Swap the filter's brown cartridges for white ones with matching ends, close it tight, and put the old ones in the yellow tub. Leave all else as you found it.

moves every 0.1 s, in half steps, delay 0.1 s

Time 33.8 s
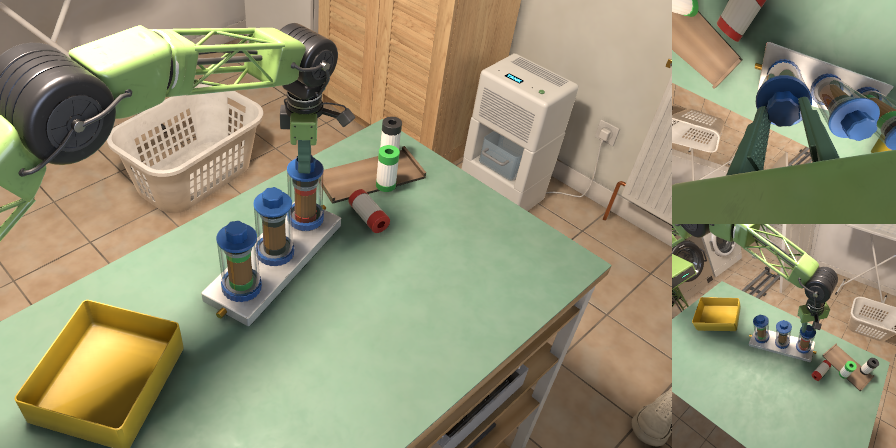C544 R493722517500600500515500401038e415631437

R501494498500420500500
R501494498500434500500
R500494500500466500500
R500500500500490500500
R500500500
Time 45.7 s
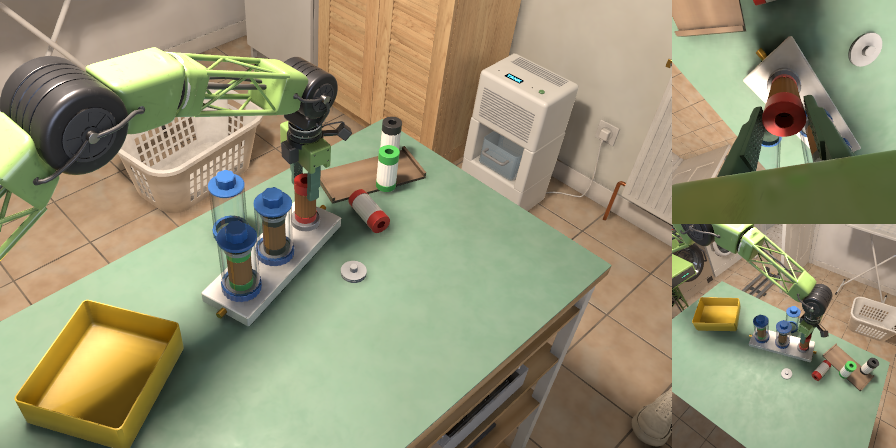C544 R493739517499600500556500417045e417637439

R500500500500500500490
R500500500500500500490
R500500500500500500490
hold
hold
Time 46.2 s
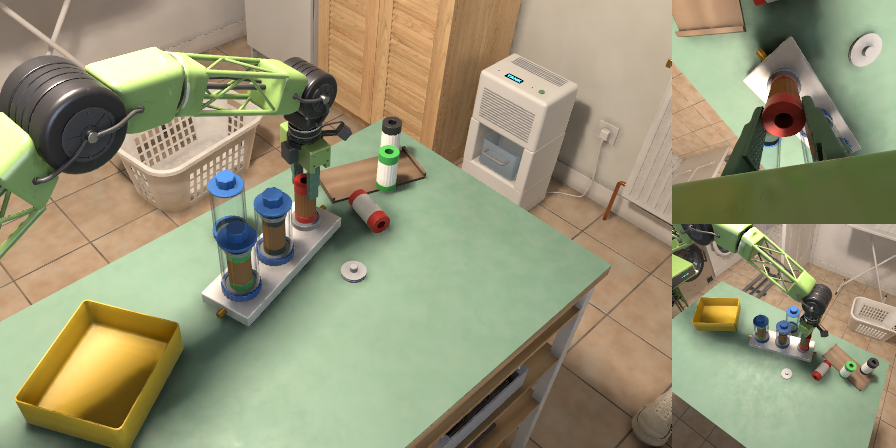C544 R493739517500600500556500417045e417637439

hold
hold
R500454500
R500410500
R498390499500502500500
R500398500
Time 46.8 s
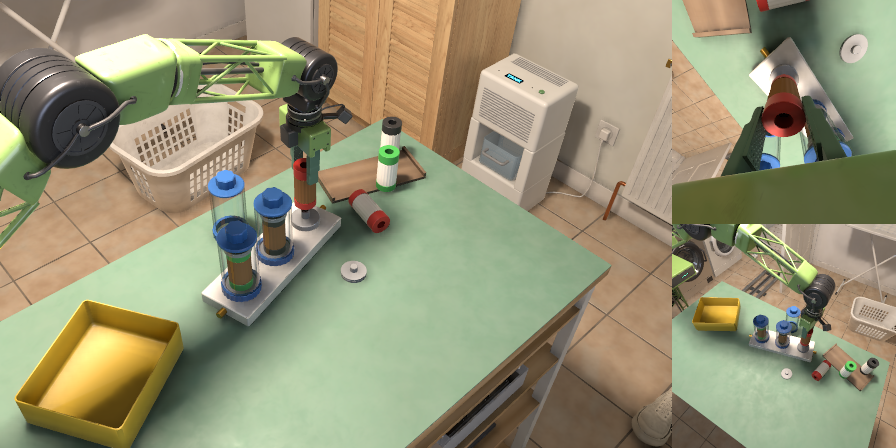C544 R493723517500600500556500417045e415631437

R498400496
R491398489500502500500
R477412470
R461430447500502500500
R447452431
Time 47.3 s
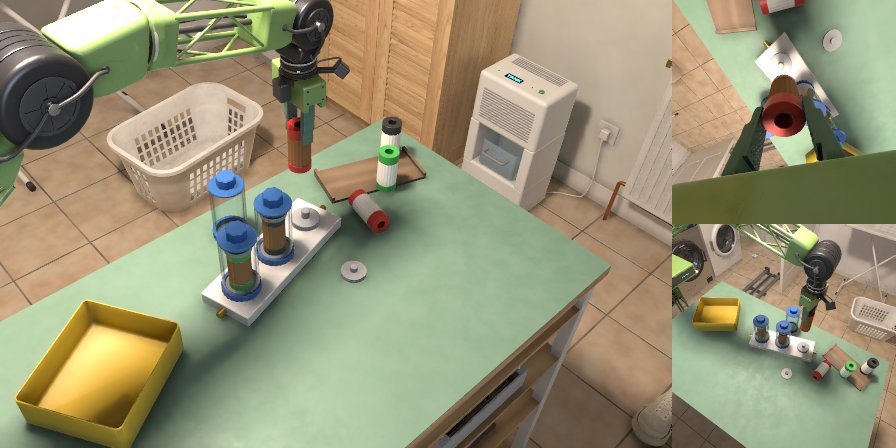C544 R488698511500600500555500416045e408616429

R441476422
R439492418499502502500
R439496418
R437498417
R437498417500502500500
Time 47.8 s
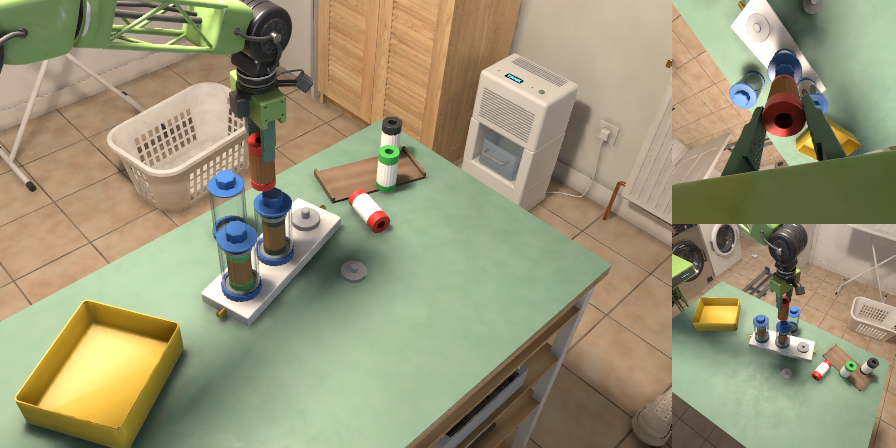C544 R471695489500600500554500416045e394592412

R437496417
R439496418
R439498418497502501500
R439498418
R437498417
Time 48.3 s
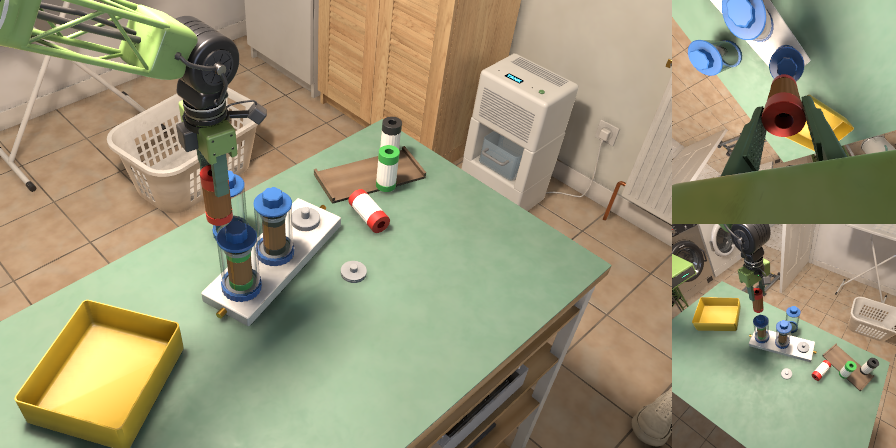C544 R453695466501600500552500415045e380576396

R437498417
R437498417499502502500
R439498418
R441502420500502500500
R440512421
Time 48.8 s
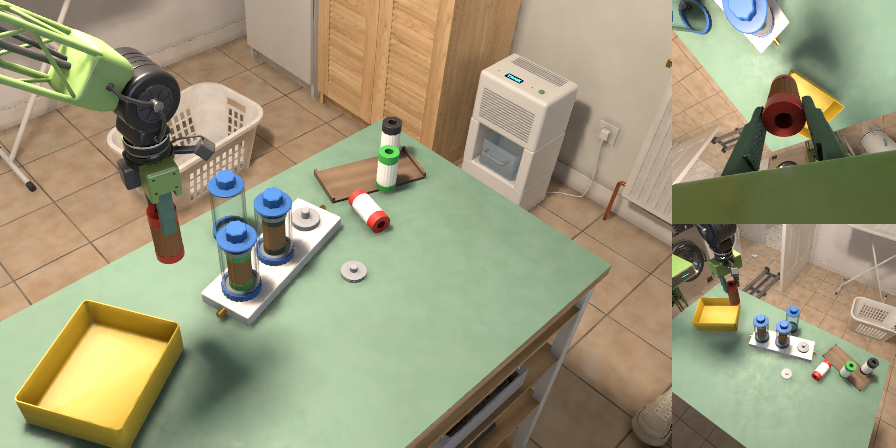C544 R436695443500600500551500414045e366564380

R447538431499502502500
R458564443
R474584466
R487594484500502500500
R498602496
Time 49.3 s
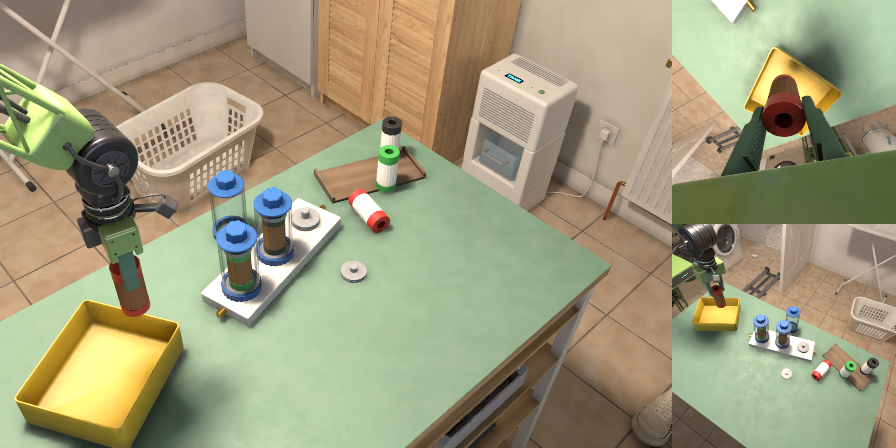C544 R426714430500600500550500413045e368565379

R501594498
R500556500
R500518500
hold
R500498500
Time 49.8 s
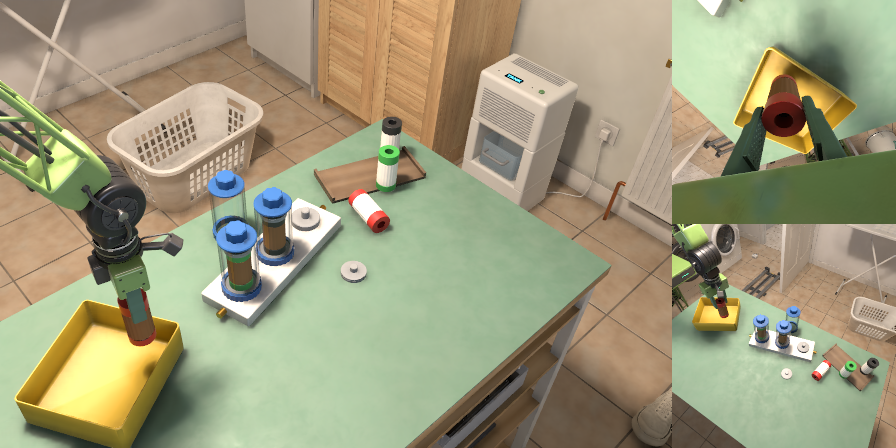C544 R426727430500600500550500413045e376570386

R499506502
R495540504
R493576507
R493582510
R494566506
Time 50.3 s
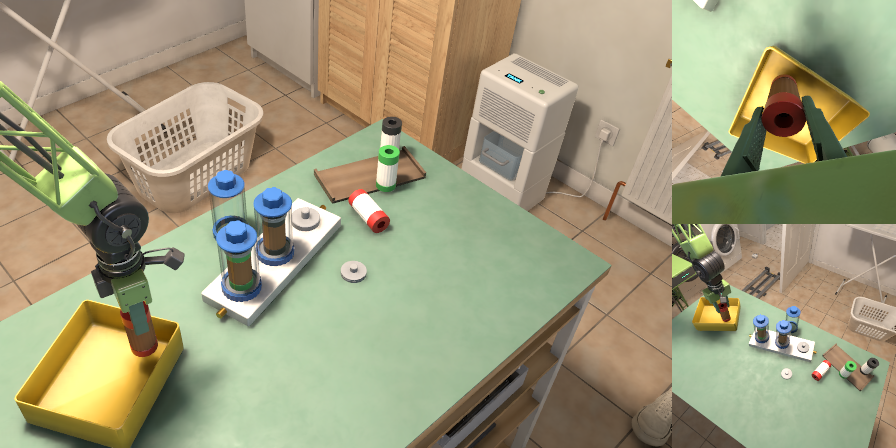C544 R425741431500600500550500413045e383576394

R496548502
R499534502
R499516502
R500504500
hold
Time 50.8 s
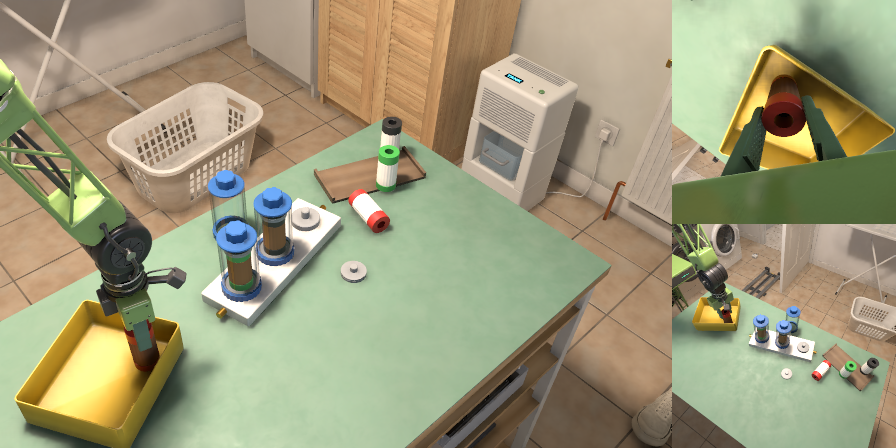C544 R425748432500600500550500413045e388581398

hold
R500500500500502500515
hold
hold
hold
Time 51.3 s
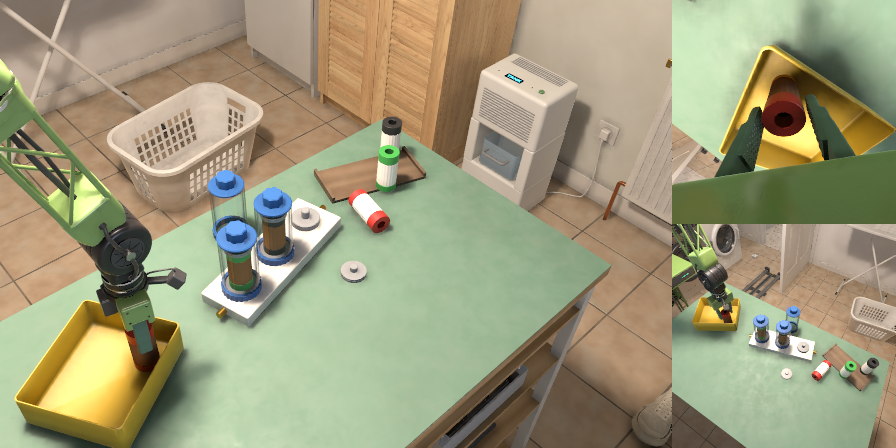C544 R425748432500600500549500413060e388581398

hold
hold
R500454500501508498500
R503412502503524499508
R514408507507550500500
R537434520509572501500
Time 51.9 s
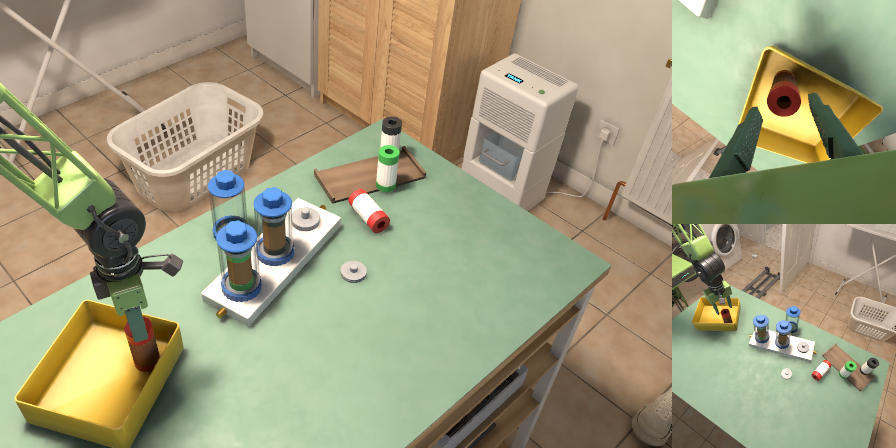C544 R426734433501600503530503405068e379573390

R554452527510584507500
R567460530511586509500
R576472534508584513500
R576474534509584516500
R578474535508584517500
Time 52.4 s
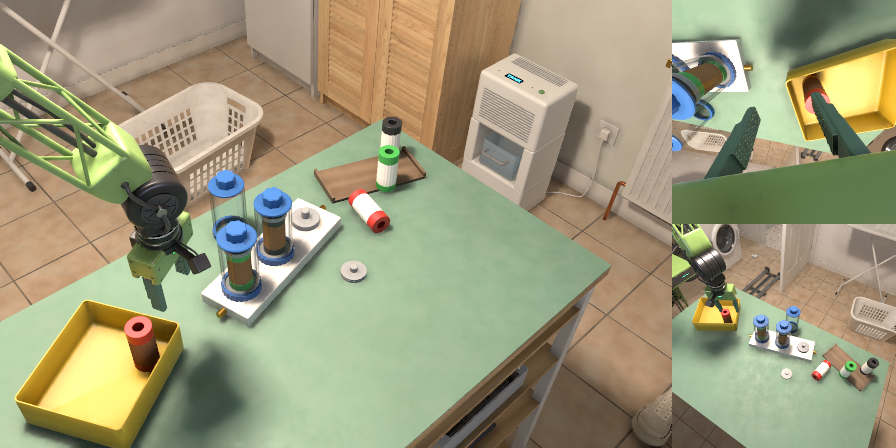C544 R444723441497599512451509413068e385575386

R579476536508584517500
R578474538508584520500
R578472538509584523500
R580476539511582524500
R579478540509580526500
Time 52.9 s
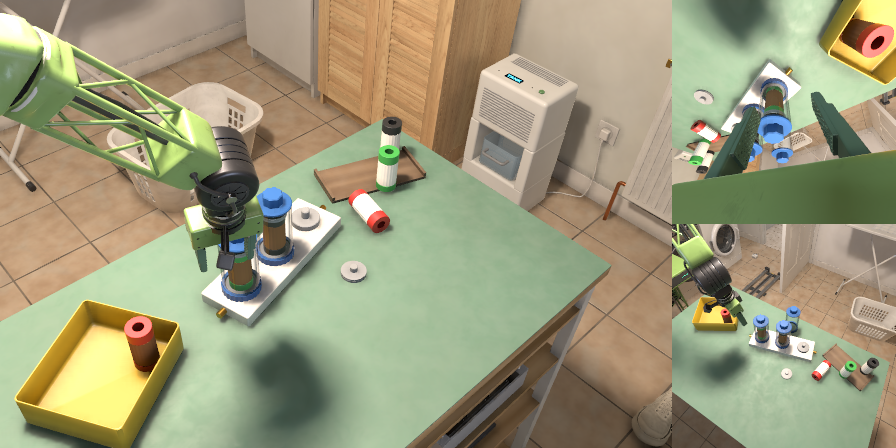C544 R466716451491597524403497477068e397582387

R578482542508580532500
R574494547507578536500
R572508550508576539500
R567516554506576542500
R565528558503574545500
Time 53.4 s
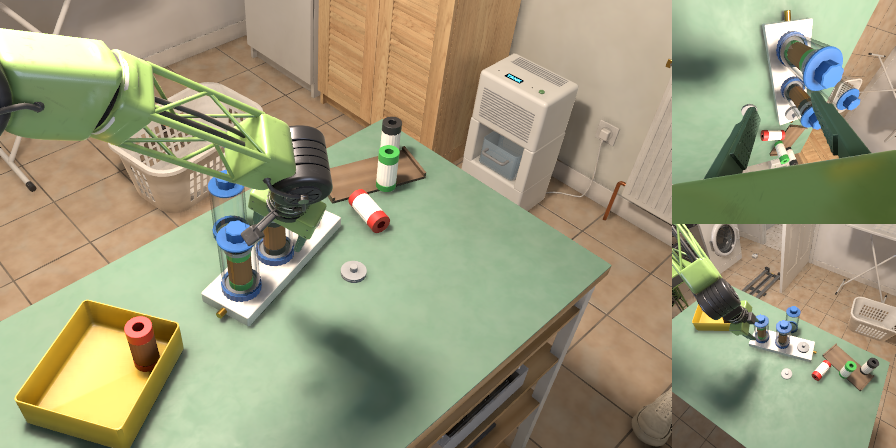C544 R487715465482590539420463547068e414595391

R563538561501572549500
R560546564499568552500
R558550565499566555500
R557552567498564557500
R558552568497560558500
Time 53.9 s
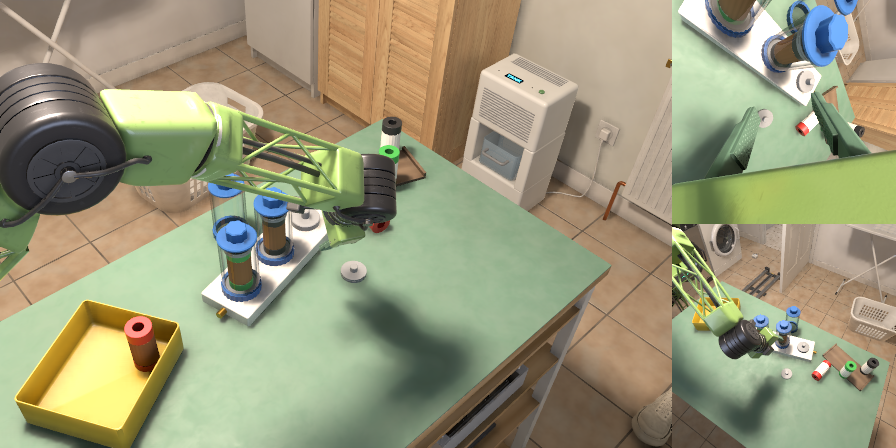C544 R503727482469578554490441580068e435621399

R558552568496554557500
R556550564497550555500
R556548564498546554500
R557550562499542552500
R554548560499538552500
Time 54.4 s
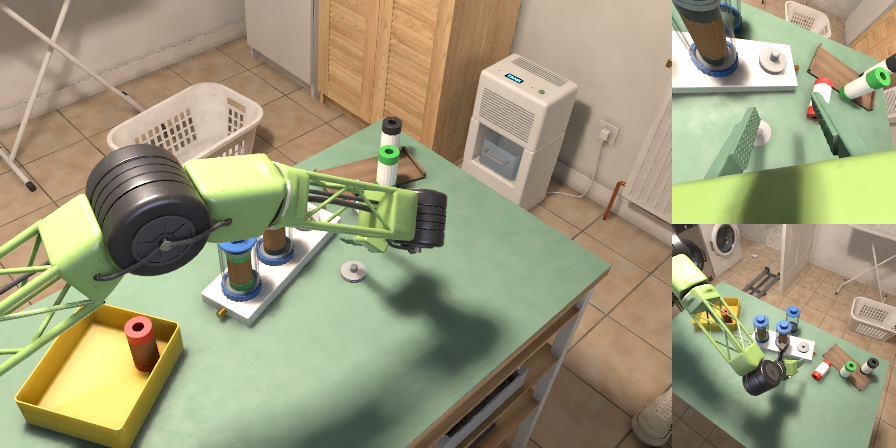C544 R520740500459562567555458572068e452654407

R550542558498534549500
R548540551499530545500
R539536543498524539500
R533530537497520537500
R530530534498518535500
